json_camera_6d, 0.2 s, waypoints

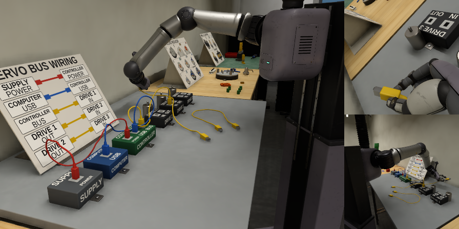R -157 -146 1363, -47 4 88, 83 37 42, 2, tips 12 29 104, 13 49 105, 6 38 53, -8 36 47. Base. Camera 1209, 0 -95 -31
{"arm": {"position": [-0.157, -0.146, 1.363], "rotation": [0.312, -0.927, 0.207, 0.827, 0.372, 0.422], "gripper": 0.002, "thumb": [0.012, 0.029, 0.104], "index": [0.013, 0.049, 0.105], "middle": [0.006, 0.038, 0.053], "ring": [-0.008, 0.036, 0.047]}, "base": [0.000, 0.000, 0.000]}

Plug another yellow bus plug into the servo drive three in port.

{"arm": {"position": [-0.154, -0.162, 1.358], "rotation": [0.561, -0.820, 0.116, 0.752, 0.563, 0.342], "gripper": 0.000, "thumb": [0.015, 0.049, 0.096], "index": [0.018, 0.027, 0.095], "middle": [0.005, 0.038, 0.053], "ring": [-0.008, 0.035, 0.047]}, "base": [0.000, 0.000, 0.000]}
